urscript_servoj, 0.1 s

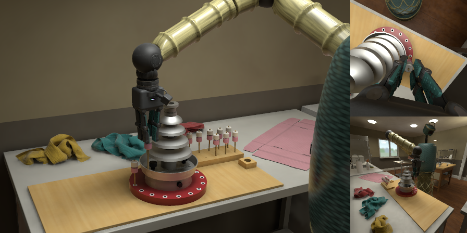R joints 118 22 59 106 113 66 93, 683 20 226, -1 -1 -100, 37 93 -1, 18. Torso joints 776. Base. Camera -53 1019 715, 51 -79 -33, -84 -55 3
servoj([2.0681, 0.3843, 1.0250, 1.8452, 1.9687, 1.1573, 1.6248])
rq_move(213)
set_torso([0.776])
set_base([0.000, 0.000, 0.0000])

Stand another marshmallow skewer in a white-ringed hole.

servoj([2.0258, 0.3616, 1.0023, 1.8063, 1.9371, 1.1162, 1.6396])
rq_move(221)
set_base([0.000, 0.000, 0.0003])
